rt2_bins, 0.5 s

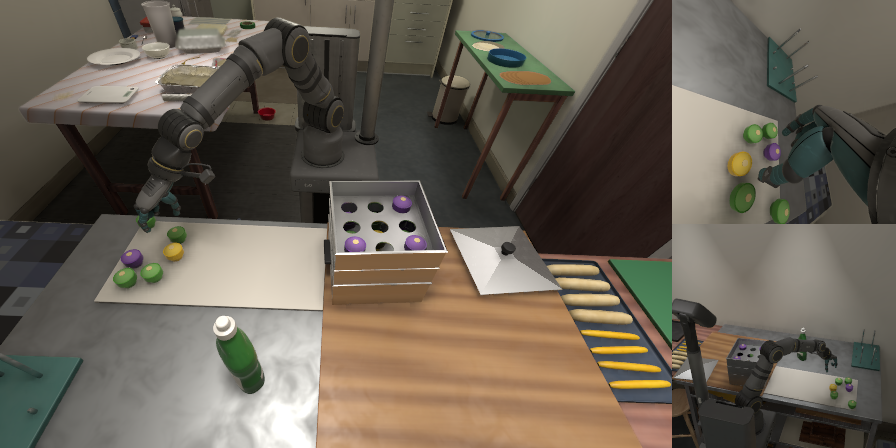R 487 -343 1039, -11 -13 -98, 79 -61 -1, 38, tips 13 5 104, 12 73 105, 5 36 62. Base. Camera 959 38 1554, -69 2 -73, -2 100 4

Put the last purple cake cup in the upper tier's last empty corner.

0 137 58 79 127 128 124 138 128 128 128 128 128 128 128 128 128 128 128 128
